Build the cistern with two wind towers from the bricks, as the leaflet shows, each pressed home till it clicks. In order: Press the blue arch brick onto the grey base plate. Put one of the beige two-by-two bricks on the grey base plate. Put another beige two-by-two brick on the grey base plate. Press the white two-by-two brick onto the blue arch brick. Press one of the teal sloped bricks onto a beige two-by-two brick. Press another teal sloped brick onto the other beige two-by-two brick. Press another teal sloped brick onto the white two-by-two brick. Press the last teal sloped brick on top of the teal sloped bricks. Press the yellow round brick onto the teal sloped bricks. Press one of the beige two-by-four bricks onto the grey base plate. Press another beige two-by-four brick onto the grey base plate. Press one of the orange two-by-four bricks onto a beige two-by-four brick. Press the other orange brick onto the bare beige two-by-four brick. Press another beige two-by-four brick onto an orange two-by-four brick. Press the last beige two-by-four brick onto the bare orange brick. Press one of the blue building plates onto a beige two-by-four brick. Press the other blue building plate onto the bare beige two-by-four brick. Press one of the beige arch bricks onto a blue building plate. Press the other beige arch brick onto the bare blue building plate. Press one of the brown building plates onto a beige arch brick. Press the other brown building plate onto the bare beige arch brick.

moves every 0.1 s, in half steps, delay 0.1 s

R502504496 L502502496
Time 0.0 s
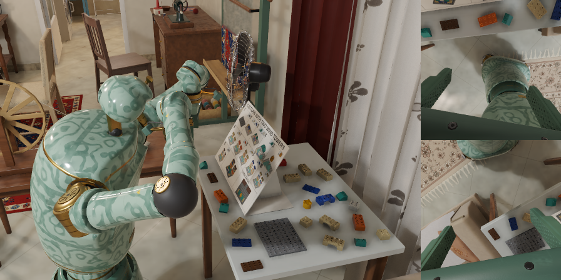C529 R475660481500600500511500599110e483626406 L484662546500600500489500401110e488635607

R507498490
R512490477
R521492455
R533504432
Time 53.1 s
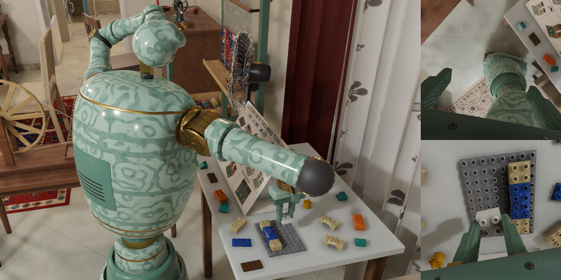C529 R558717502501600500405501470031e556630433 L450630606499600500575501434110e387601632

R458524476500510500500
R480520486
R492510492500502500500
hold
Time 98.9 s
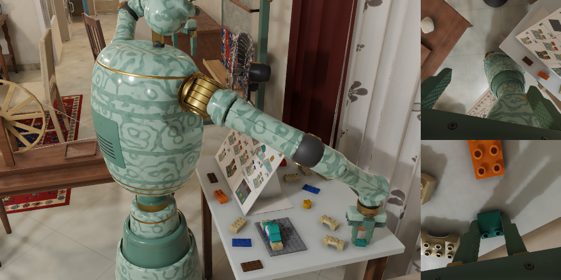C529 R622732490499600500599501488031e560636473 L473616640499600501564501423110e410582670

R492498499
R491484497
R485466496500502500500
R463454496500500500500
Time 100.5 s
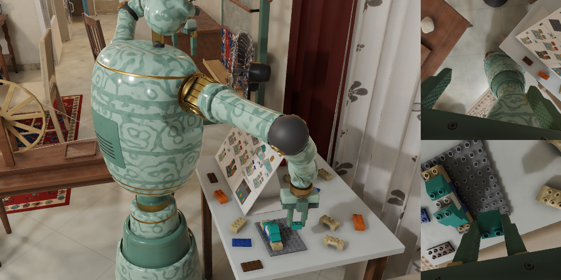C529 R565713491500600501600500505031e539607442 L473616640499600501564501423110e410582670

R426496548500478500500
R449508538500484500500
R469516521500490500500
R483514509
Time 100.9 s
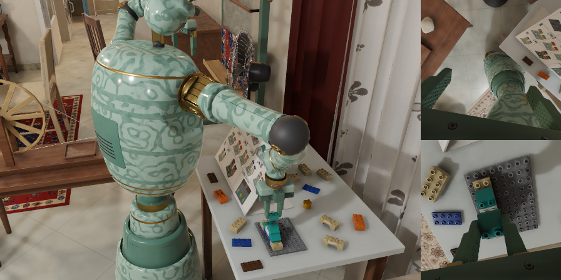C529 R549712500500600500598500519031e541609443 L473616640499600501564501423110e410582670

hold
R497504496500500500500
hold
R499502496
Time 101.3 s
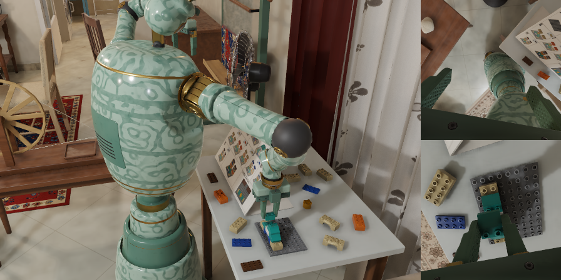C529 R547713502500600500598500521031e542611444 L473616640499600501564501423110e410582670

R504504497500498500500
R506508499500496500500
R504516499
R500524498
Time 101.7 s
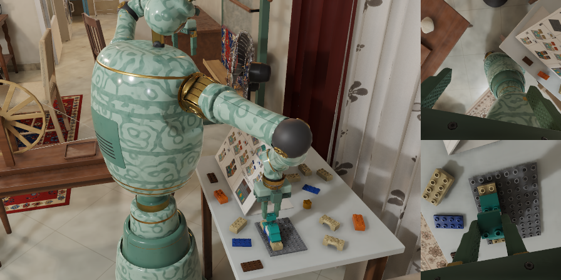C529 R548714502500600500598500522031e542611444 L473616640499600501564501423110e410582670

R497528494
R497524492
R497516494
R499510496
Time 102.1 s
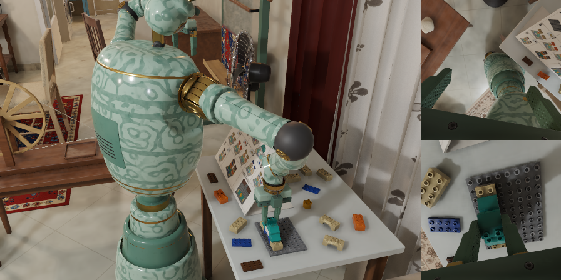C529 R549718501500600500597500522031e544614446 L473616640499600501564501423110e410582670

R499508496
R497510496
R495512497
R495516497
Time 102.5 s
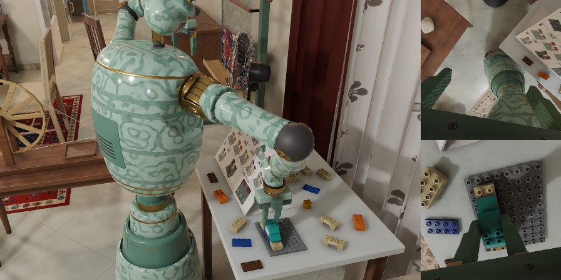C529 R549720501500600501597500522031e544614446 L473616640499600501564501423110e410582670

R495520497
R495524497
hold
R497516496
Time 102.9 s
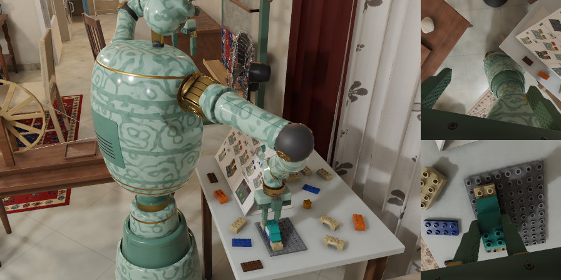C529 R549721501500600500598500522031e545615446 L473616640500600501564501423110e410582670

hold
hold
R497508496
R497502496500500500512
R497500496
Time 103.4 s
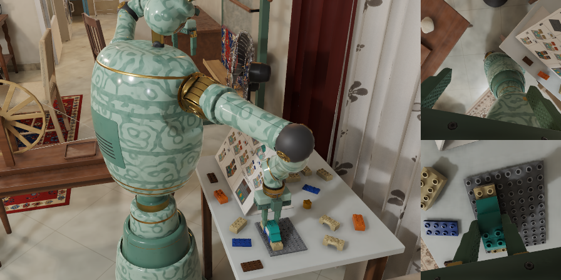C529 R549721501500600500598500522031e545615446 L473616640499600501564501423110e410582670

hold
hold
R498500498
R500488498
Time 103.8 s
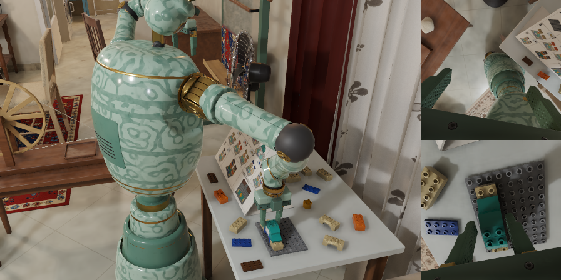C529 R549721501500600500597500522043e545615446 L473616640499600501564501423110e410582670

R500470500
R509446507500498500500
R521426517500494500500
R532418525500494500500
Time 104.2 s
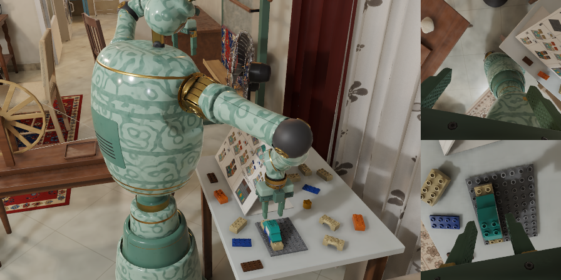C529 R551711503500600500597500523043e543611444 L473616640499600501564501423110e410582670

R543420532500494500500e511512506
R556428534
R568442534
R580462536500504500500
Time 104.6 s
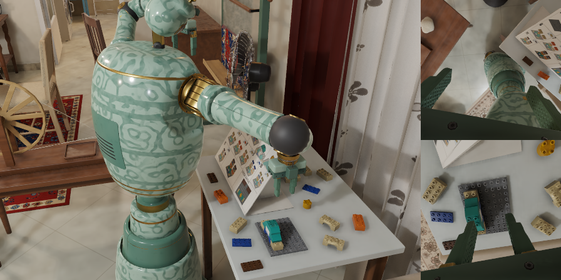C529 R561694510500600500596500527043e540608443 L473616640499600501564501424110e410582670

R587484541500508500503
R590506543500512500500
R586524543500514498500e569552578
R569552540500506498500
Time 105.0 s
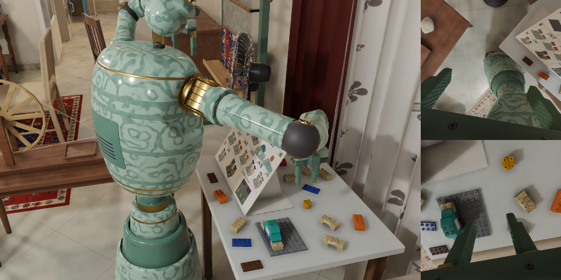C529 R580692519499600501598501520046e549615450 L473616640499600501564501423110e410582670

R552572536
R529584544500496498500 L497502496
R511580555
R493576558
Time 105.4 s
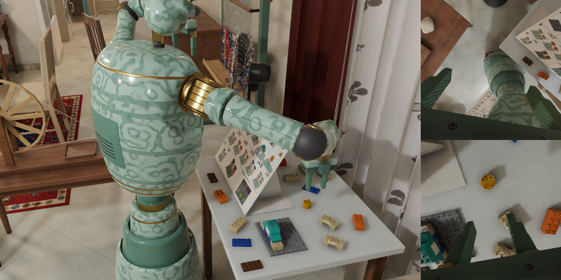C529 R591706529499600500598501520046e558624463 L473616640499600501564501423110e410582670

R481572549
R482560529
R489544510
R496524499
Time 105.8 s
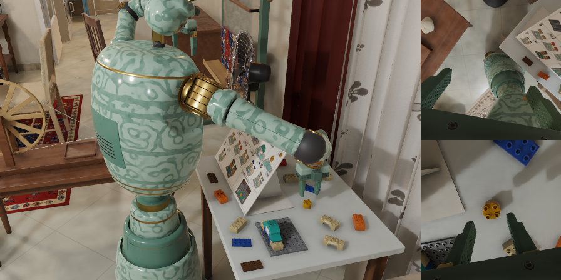C529 R589720539499600500598501520046e561633474 L473616640499600501564501423110e410582670

hold
R496502499
hold
R498504498
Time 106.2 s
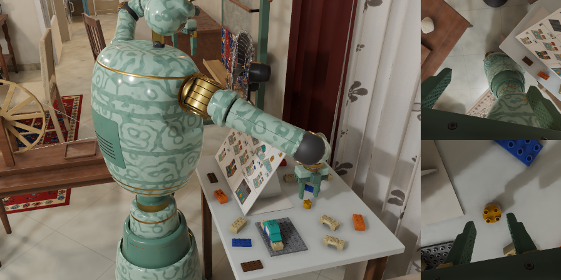C529 R588722539499600501598500520046e561635475 L473616640499600501564501423110e410582670

R499512496
R498520498500502500500
R498530498
R498538498500502498500
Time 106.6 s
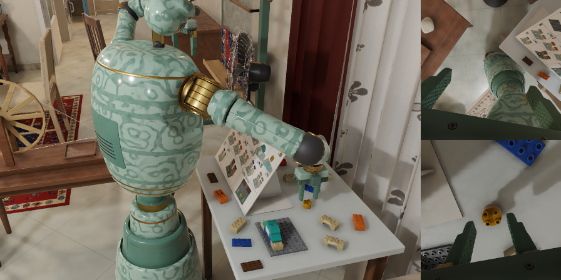C529 R589725539499600501598501519046e561636475 L473616640499600501564501423110e410582670

R498534498
R497526496
R497514496
hold
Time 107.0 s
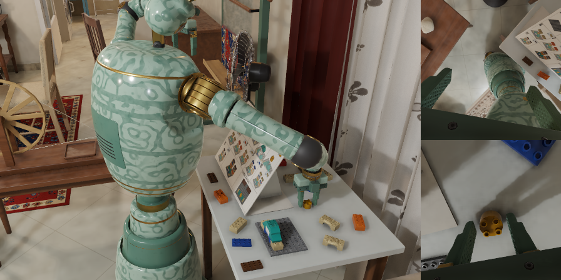C529 R589731539500600500598500518046e561639478 L473616640499600501564501423110e410582670

hold
R496500499500500500460
R496500499500500500460
R498500498500500500466
hold
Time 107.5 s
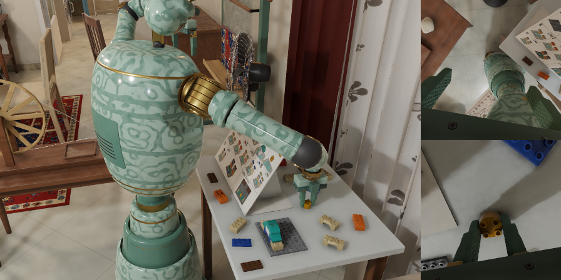C529 R589731539500600500598500519030e561640478 L473616640499600501564501423110e410582670

R497500496
R495486497
R495472491500502500500
R491462467500506500500
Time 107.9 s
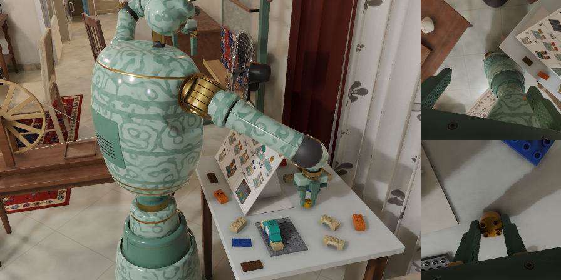C529 R589729538500600500598500518030e561639477 L473616640499600501564501423110e410582670

R487458439500510500500
R481468418500512500500
R477480406500512500500
R473488403500512502500
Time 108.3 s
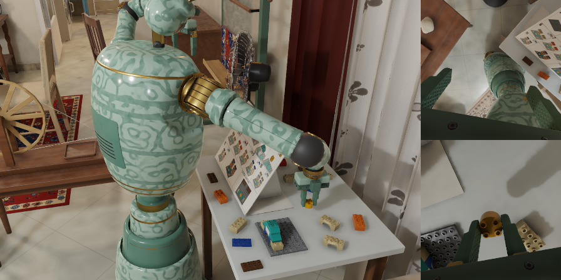C529 R586721525500600501599499511030e558631466 L473616640499600501564501423110e410582670

R469490404500510502500
R460486409500508500500
R449478419
R435470443500496500500
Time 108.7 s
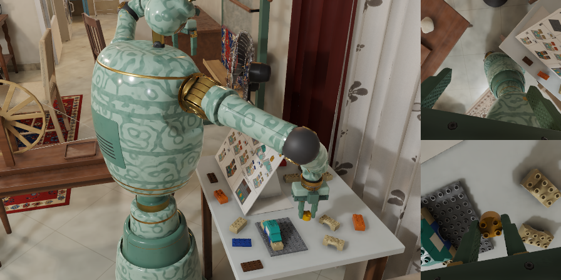C529 R579718505500600501600500504030e550620452 L473616640499600501564501423110e410582670

R420462466500490502500
R412460481498486502500
R409464488498484500500
R415482489500484500500
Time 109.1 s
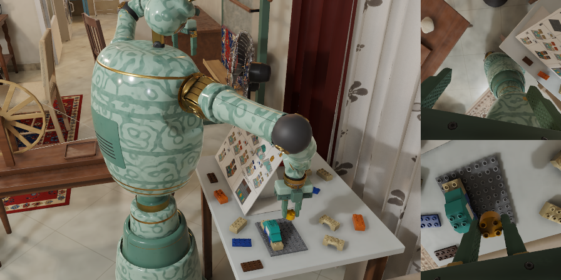C529 R562709499500600500599500512030e542608444 L473616640499600501564501423110e410582670

R429506489500486502500
R456524493500490502500
R481530497
R495522497
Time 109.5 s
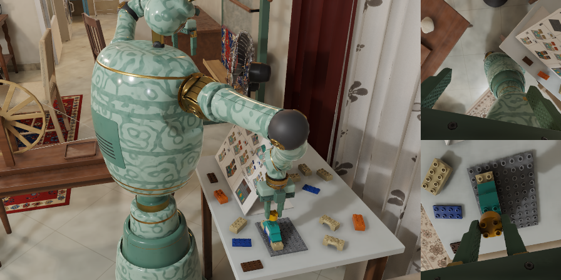C529 R549710497499600501598501521030e539604442 L473616640499600501564501423110e410582670

hold
R497502496500500498500
hold
hold
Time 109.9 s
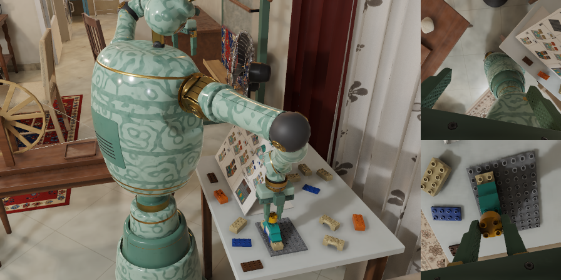C529 R549712497500600501598500521030e540606443 L473616640499600501564501423110e410582670

R500512498500498500500
R500518498500496500500
R500518498
R498514498
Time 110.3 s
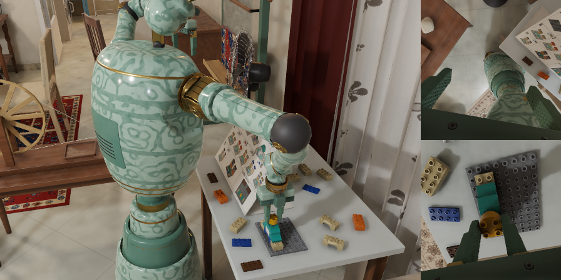C529 R550714497499600501597501523030e541607443 L473616640499600501564501423110e410582670

R498514498
R497516496
R497518496
R497518496
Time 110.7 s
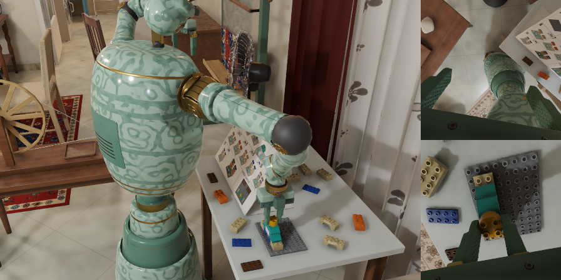C529 R550716497500600501597500523031e542609444 L473616640500600501564501423110e410582670

hold
hold
R497510496
R497502496500500500512
hold
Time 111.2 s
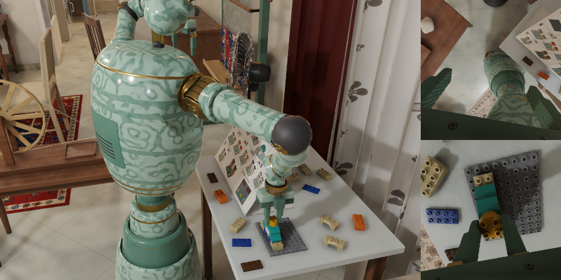C529 R550716497500600501597500523033e542609444 L473616640499600501564501423110e410582670

hold
R498502498
R498498498
R500484498
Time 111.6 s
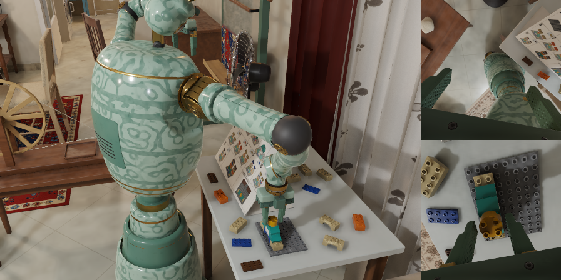C529 R550716498499600501597500523042e542609444 L473616640499600501564501423110e410582670

R502468502
R510444513
R520424527e498502498
R526418540
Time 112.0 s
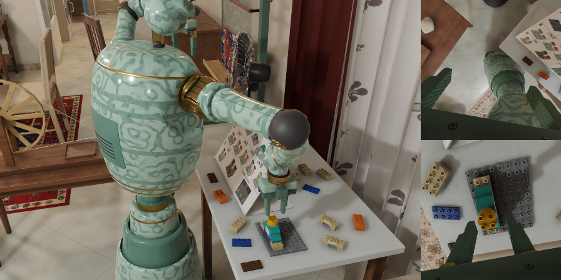C529 R552706500500600501597500523042e540604443 L473616640499600501564501423110e410582670

R532416548
R530416550500502500500
R528414552500504500503
R522410551500504500500
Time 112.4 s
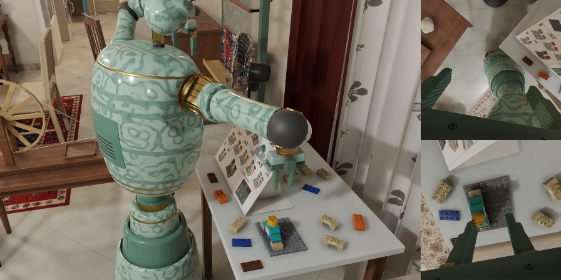C529 R558687511500600500598500522044e539603442 L473616640499600501564501423110e410582670

R514410552500504500500
R507410556500504500500
R502416562500504500500
R493434576
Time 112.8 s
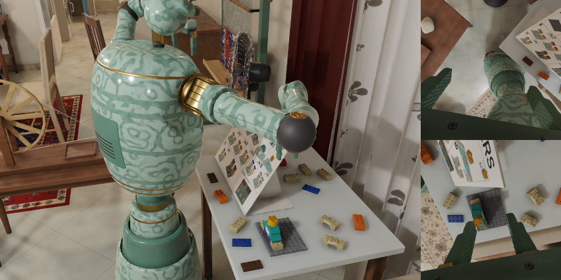C529 R561666523500600500598500519045e545608446 L473616640499600501564501423110e410582670

R486454591
R481470602500496500500
R478480607500494500500
R476486607
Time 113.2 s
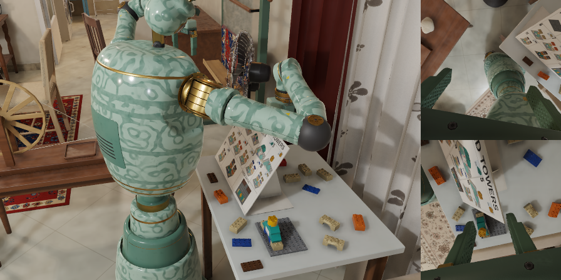C529 R559657543500600500598500520045e561619466 L473616640499600501564501423110e410582670

R478490605502496500500e541506637
R477494601e529490625
R480496594
R485496571
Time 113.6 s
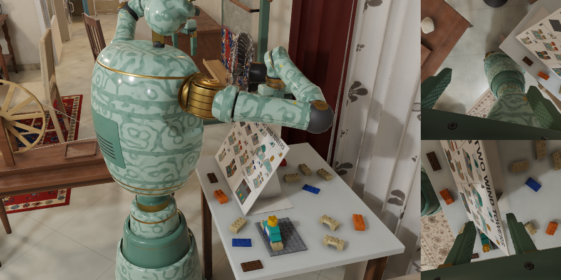C529 R554655565500600500597500523045e570620493 L473616640499600501564501423110e410582670

R487498547
R491500522502500500500
hold
R498502498
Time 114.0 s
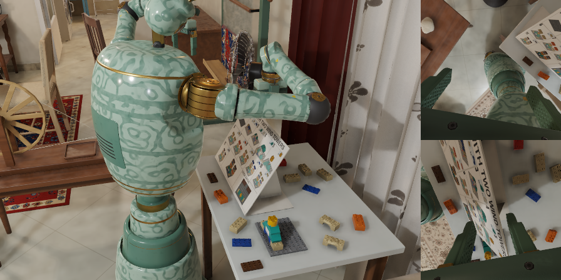C529 R552654574500600500597500523045e571619505 L473616640499600501564501423110e410582670

hold
hold
Re501478508
Re503454504
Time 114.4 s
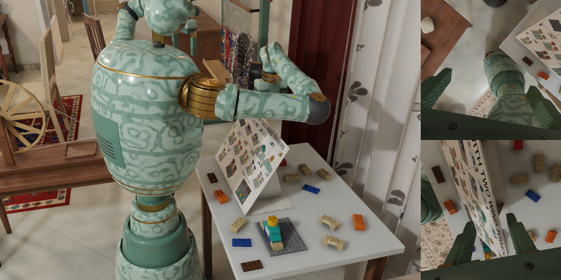C529 R553654574500600500597500523045e571619505 L473616640499600501564501423110e410582670

Re502442502
R499500496e499440506
Re497440505
Re494440511
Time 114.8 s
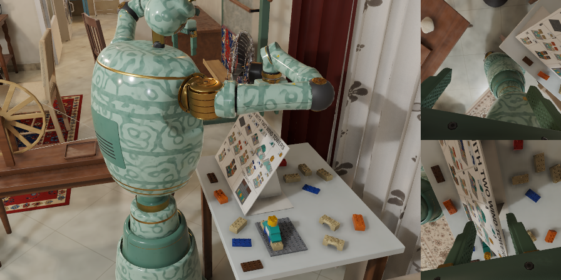C529 R553654574500600500597500523045e571607503 L473616640499600501564501423110e410582670

Re492438513
Re487436518 Le519504503
R498498498e483432523
Re480434527
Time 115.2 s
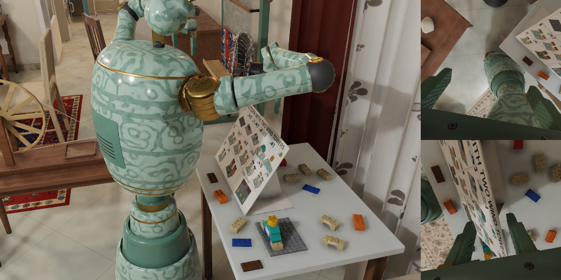C529 R553654574499600500597500523045e569592501 L473616640499600501564501423110e410582670

Re477436532
Re475440534
R499500496500500498500e484464529
Re496492527
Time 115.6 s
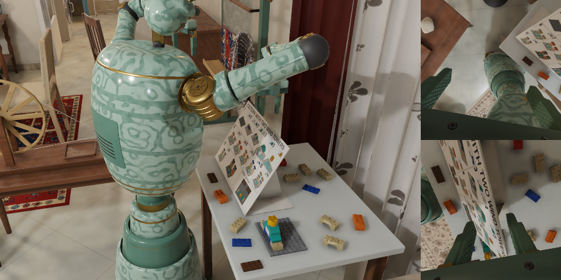C529 R553654574500600500597500523045e563576503 L473616640499600501564501423110e410582670

hold
hold
R496500499
R496494499
R500480498500502500500
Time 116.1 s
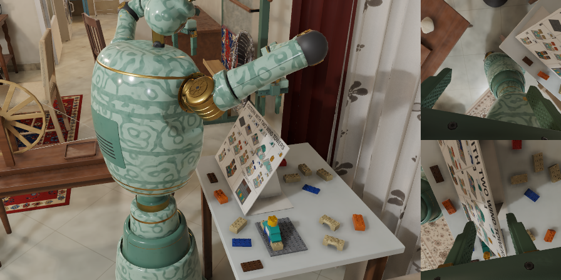C529 R553654574500600500597500523045e562574504 L473616640499600501564501423110e410582670

R512480502500514500500
R536502511500538500500
R557530515500558500500
R568556518500568500500e527558544
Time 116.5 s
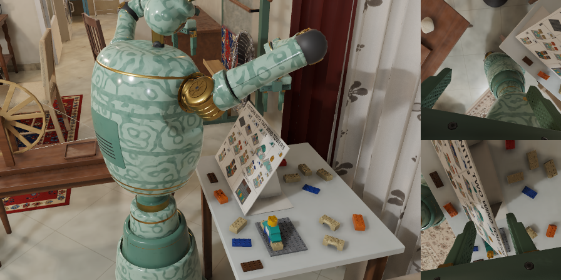C529 R557651576500600500600500509045e562574504 L473616640500600501564501423110e410582670

R565574516502574498500e530572548
R554588512502578498500
R544596509500576498500
R537602506500572498500
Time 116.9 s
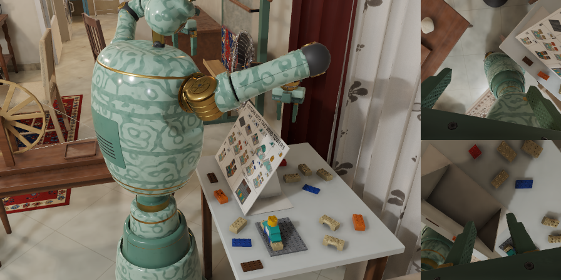C529 R571666580499600500590501456045e567585509 L473616640499600501564501423110e410582670

R531604503501568496500
R520608501501562496500
R512610498502554498500
R505610495502548498500
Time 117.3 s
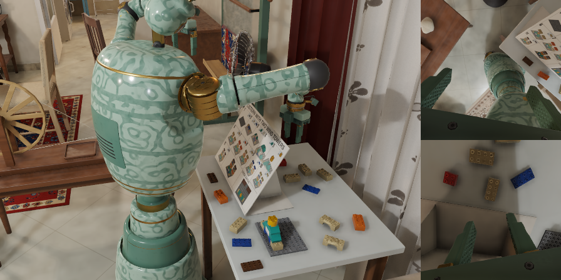C529 R578688582500600499556500417045e569599515 L473616640499600501564501423110e410582670

R501608494502542498500
R499602494502534498500
R497590494502524498500
R497566494502512498500e486558541
